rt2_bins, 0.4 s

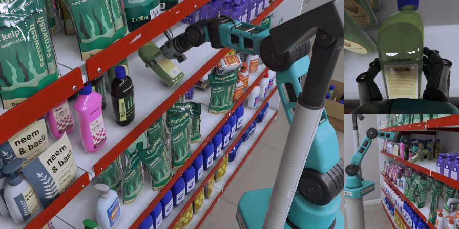R 569 378 487, 52 53 -67, 71 -70 0, 79, tips 0 -49 122, 19 46 123, 0 45 123, -19 44 123. Camera -569 558 1188, 75 -16 -64, -20 -98 0

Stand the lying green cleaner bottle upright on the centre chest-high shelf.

0 126 129 130 131 124 129 100 128 128 128 128 128 128 128 128 128 128 128 128
